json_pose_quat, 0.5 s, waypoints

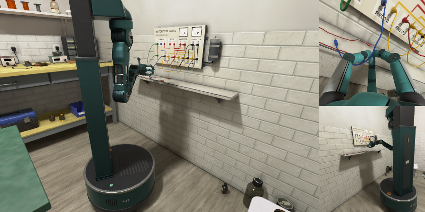R 348 294 900, 90 40 -17, 40 -92 1, 4, tips 0 -10 152, 9 5 152, -9 5 152. Base. Camera -40 -1054 1133, 30 88 -37, 95 -32 1
{"arm": {"position": [0.348, 0.294, 0.900], "rotation": [0.130, -0.749, -0.160, -0.630], "gripper": 0.004, "thumb": [0.000, -0.010, 0.152], "index": [0.009, 0.005, 0.152], "middle": [-0.009, 0.005, 0.152]}, "base": [0.000, 0.000, 0.000]}

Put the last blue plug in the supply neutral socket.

{"arm": {"position": [0.324, 0.299, 0.987], "rotation": [0.082, -0.693, -0.048, -0.715], "thumb": [0.000, -0.011, 0.152], "middle": [-0.009, 0.005, 0.153]}}
